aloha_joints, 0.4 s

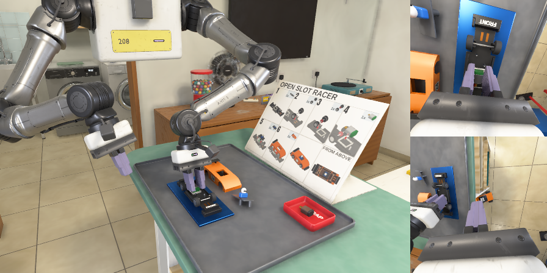R joints 23 34 -34 113 -140 85 37, 491 -184 145, 34 25 -91, 15 -97 -21, 0. L joints 67 14 -110 92 43 -68 -85, 480 1 44, 34 0 -94, 0 -100 0, 19. Torso joints 441. Base. Camera 1071 -290 440, -82 45 -36, 48 88 0
[1.168, 0.242, -1.912, 1.602, 0.753, -1.180, -1.482, 0.20, 0.406, 0.594, -0.602, 1.975, -2.440, 1.477, 0.641, 0.00, 0.441, 0.000, 0.000, 0.000]

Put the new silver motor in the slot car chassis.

[1.161, 0.240, -1.914, 1.593, 0.748, -1.174, -1.483, 0.31, 0.406, 0.594, -0.602, 1.975, -2.440, 1.477, 0.641, 0.01, 0.441, 0.000, 0.000, 0.000]
